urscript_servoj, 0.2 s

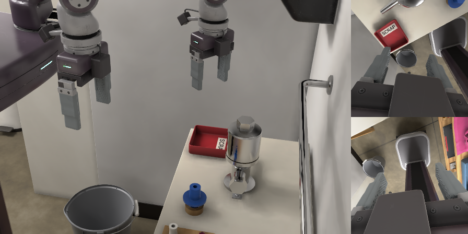R joints -42 13 21 120 0 26 42, 287 13 318, 0 0 -100, 0 -100 0, 94. L joints 23 31 22 100 0 28 -52, 415 338 257, -1 0 -100, -50 -87 0, 70. Torso joints 878. Camera 731 -605 758, -34 78 -52, 92 40 1
servoj([-0.7271, 0.2204, 0.3651, 2.0977, -0.0030, 0.4597, 0.7298]) # right
rq_move(0) # right
servoj([0.3958, 0.5348, 0.3897, 1.7368, -0.0075, 0.4835, -0.9098]) # left
rq_move(65) # left
set_torso([0.878])

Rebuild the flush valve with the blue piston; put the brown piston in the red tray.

servoj([-0.7271, 0.2196, 0.3652, 2.0986, -0.0012, 0.4597, 0.7282]) # right
servoj([0.3205, 0.6494, 0.3390, 1.5844, 0.0097, 0.5642, -1.0588]) # left
